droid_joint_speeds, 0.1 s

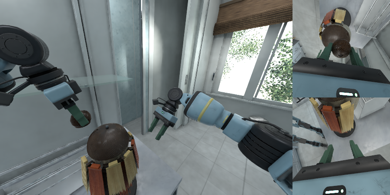R joints 116 22 -76 60 117 -92 -72, 591 -75 277, -25 54 -81, 91 42 -1, 53. L joints 138 44 -75 99 108 -98 12, 501 185 431, 20 -24 -95, 75 66 -1, 53. Torso joints 396. Base. Camera 211 -7 601, 94 -7 -34, -7 -100 0

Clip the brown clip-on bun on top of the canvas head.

[0.00, -0.01, 0.00, -0.01, 0.00, 0.00, 0.00, 0.52, -0.04, -0.49, -0.07, -0.34, -0.10, -0.01, -0.03, 0.60, 0.000, 0.000, 0.000, 0.00]
